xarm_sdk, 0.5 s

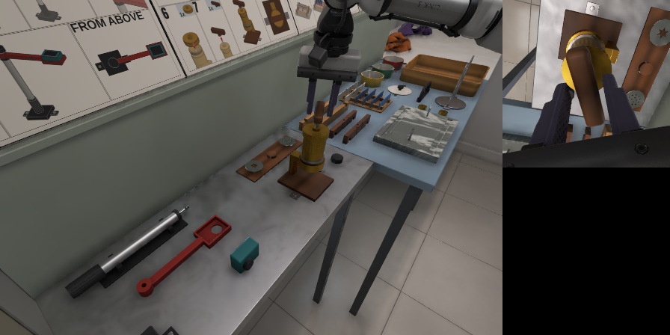R 746 -188 220, 2 1 -100, 97 26 2, 32. Camera 600 351 501, 40 -66 -63, -86 -50 -2
arm.set_servo_cartesian([745.9, -187.9, 219.8, 179.0, -0.1, 105.2])
arm.set_gripper_position(247)

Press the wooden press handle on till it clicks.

arm.set_servo_cartesian([746.9, -187.9, 219.7, 179.0, -0.2, 105.2])
arm.set_gripper_position(70)
